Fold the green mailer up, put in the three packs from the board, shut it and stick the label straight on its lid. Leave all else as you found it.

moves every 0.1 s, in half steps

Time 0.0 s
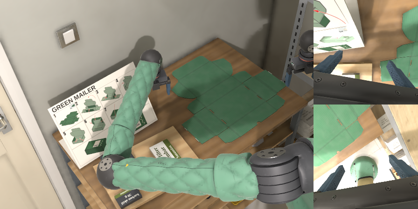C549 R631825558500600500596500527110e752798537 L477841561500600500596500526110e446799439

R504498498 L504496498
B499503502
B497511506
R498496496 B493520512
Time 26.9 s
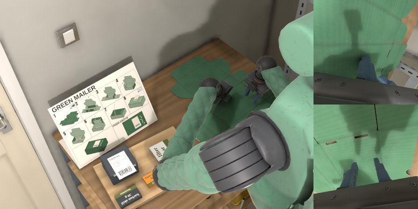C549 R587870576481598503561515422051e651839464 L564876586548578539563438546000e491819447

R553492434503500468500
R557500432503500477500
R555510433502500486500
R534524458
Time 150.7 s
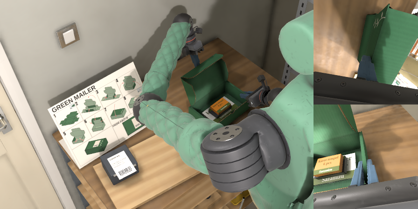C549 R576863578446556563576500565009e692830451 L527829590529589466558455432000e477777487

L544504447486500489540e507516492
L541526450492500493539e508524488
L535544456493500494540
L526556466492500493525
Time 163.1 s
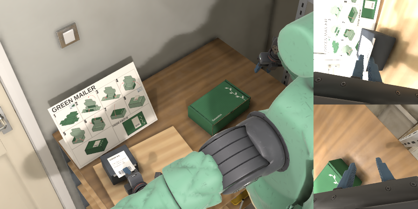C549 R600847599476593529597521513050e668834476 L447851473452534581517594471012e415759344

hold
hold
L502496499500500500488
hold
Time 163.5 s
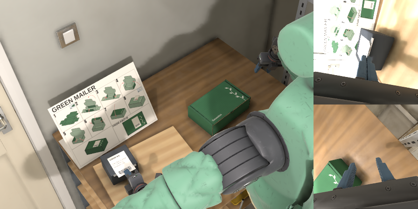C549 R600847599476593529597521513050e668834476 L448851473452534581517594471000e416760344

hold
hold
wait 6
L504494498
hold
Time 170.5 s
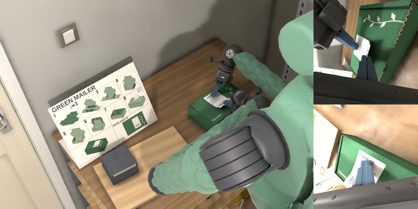C549 R541857573457582463518548586000e647830499 L554853559447558562538581456000e487820443

R500514500
hold
hold
hold
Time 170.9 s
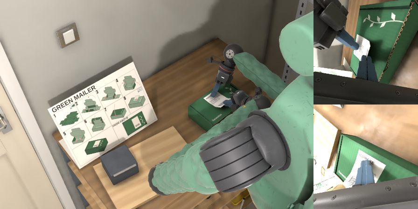C549 R541857573457582463518548586000e647830499 L554853559447558562538581456000e487820444

L501496497501500497520
hold
hold
L499498498500500500500
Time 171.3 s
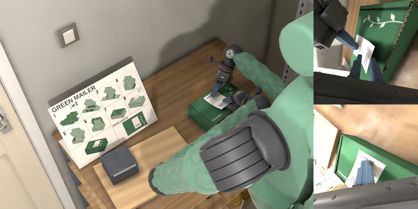C549 R541857573457582463518548586000e647830499 L554853558447558562538581456020e487820443

hold
hold
L503494492
L511490482
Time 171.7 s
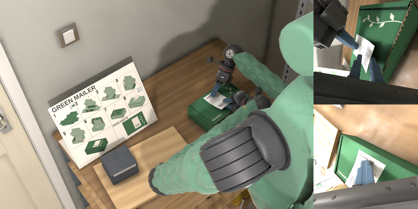C549 R541857573457582463518548586000e647830499 L555853558447558562538581456020e487820443

L520488476
L522488472
L501488464497500497500
L465488448490500492500
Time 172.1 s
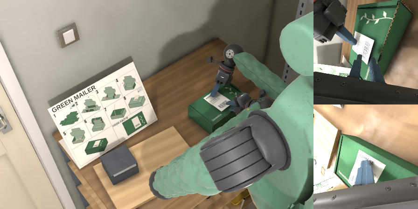C549 R541857573457582463518548586000e647830499 L556851551448561560539580454020e488821440

L437498443484500485480e440496450
L426514453482500484500e436492450
R501506497 L437524474486500489500
R501496497 L466528489
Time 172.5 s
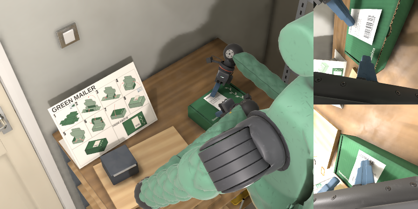C549 R541857573457582463518548586000e647830499 L543855543454571553546570446000e476821430

R503490497 L491522500
R504484498 L502516499
R516482482 L501508497
R538488454
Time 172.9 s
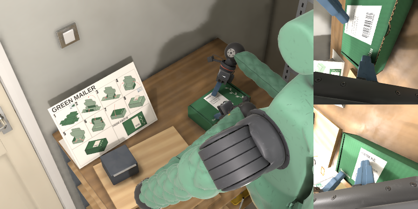C549 R543855571457583463518547586000e649830499 L543858544454571553546570446000e475821429

R543504445
R525516469
R504518494 L499500498499500498500
R497516499
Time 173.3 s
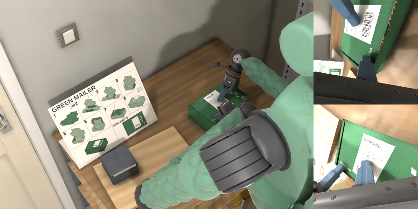C549 R548857565457583464518547586000e655831493 L543858543455572553547570446000e475821428

R497506499
R499496498
R499488498
R499482498
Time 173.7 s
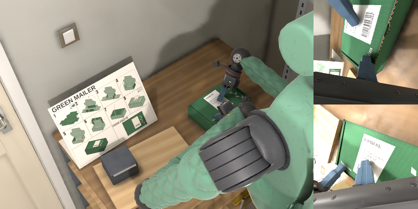C549 R547856565457583463518548586000e655831493 L543858543455572553547570445000e475821429

R514482483e503502492
R538490454e530508464
R541504446
R523516469
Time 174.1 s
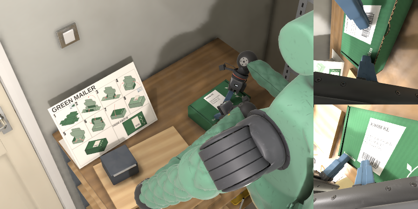C549 R554856558457583464518547586000e661833487 L543858543455572553547570446000e476821429

R505518491
R497516499
R498504501
R497494499
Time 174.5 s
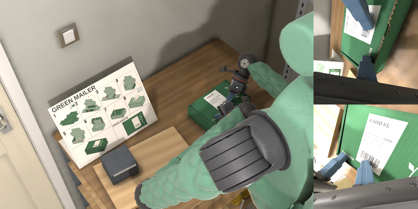C549 R554858557457583463518548586000e662833486 L543858543455572553547570446000e475821429

R497486499
R497480499
R509472505503502497500
R525462515506506493500e530482537
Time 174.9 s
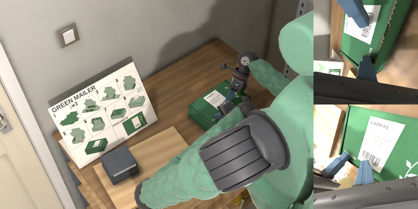C549 R555853559458584465520546586000e662832487 L543858543455572553547570445000e475821429

R527464516506506493500e541474547
R515480509e523484531
R502492499
hold
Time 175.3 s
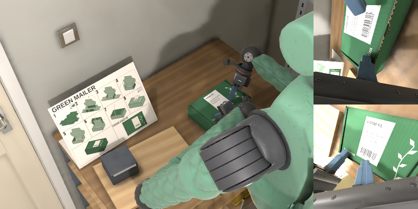C549 R558850561460585467523544587000e669829492 L543858543455572553547570446000e475821428

R498496496502500499500
hold
hold
R507484515503504497540 L500500496
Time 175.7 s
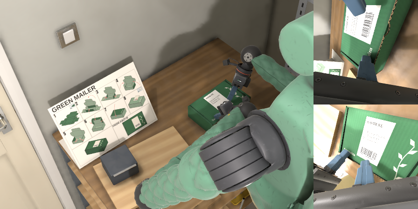C549 R558850561460586468523543587000e669829492 L543858543455572553547570446000e475821428

R511468530506506493540 L502502495
R514460535507506490540 L503502492
R515462533505506491540e511476548 L505502491
R513462534506508493529e525466559 L505498491
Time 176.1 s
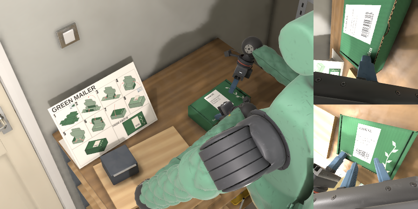C549 R561842569464589473530538587049e671826499 L543858543455571553547570446000e476821428

R516462535507508492500e520468553 L504492494
R515462533507506492500e506476541 L502482495
R511464530506506493500e507474543 L502470495
R506476519505504496500e508478536 L503456492
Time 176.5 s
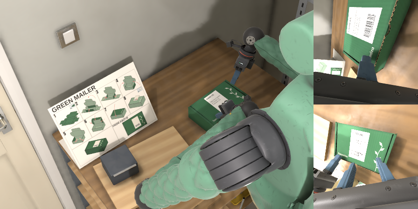C549 R565835576468592479537532587050e675820508 L544854542455572553547570445000e475821428

R502488505 L502444486499500498540
L482442460493498494540
L461444434486498489540e456488465
L448446420484500485522e443484453
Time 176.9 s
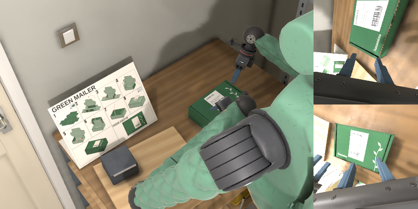C549 R565835576468592480536532587050e676819510 L539842533459578548551563441050e470820425

L451450426484500485500
L469470451490500492500
L490490483
hold
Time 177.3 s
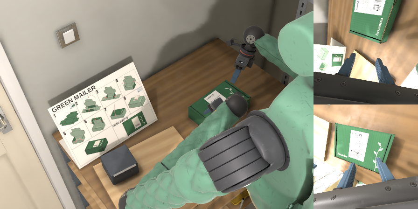C549 R565835576468592480537532587050e676819510 L534837525463582543554557438050e463818418

hold
hold
hold
hold
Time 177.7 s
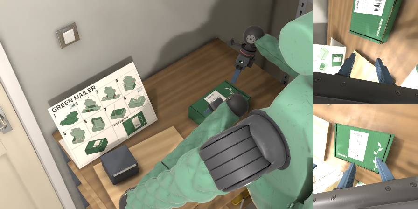C549 R565835576468592480537532587050e676819510 L534838525463582543554557438050e463818418

hold
hold
hold
hold
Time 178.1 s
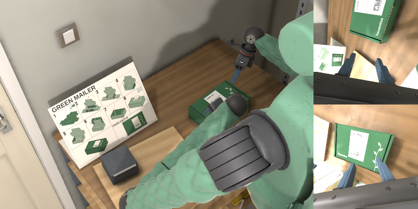C549 R565835576468592480537532587050e676819510 L534838525463582543554557438050e463818418

hold
hold
hold
hold
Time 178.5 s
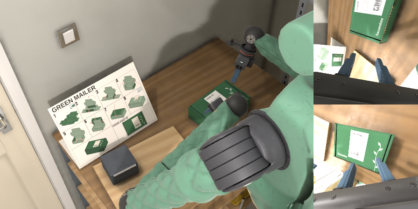C549 R565835576468592480537532587050e676819510 L534838525463582543554557438050e463818418

done
